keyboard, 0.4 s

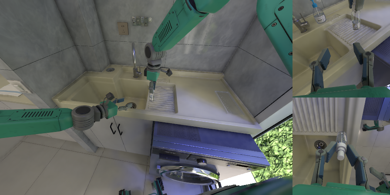R 37 359 458, -1 100 0, -33 0 -95, 23. L -112 390 382, 61 34 72, 77 0 -64, 54. Base. Camera 1421, 0 68 74, 100 0 0

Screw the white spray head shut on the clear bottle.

R> d88 f10 w3 x23
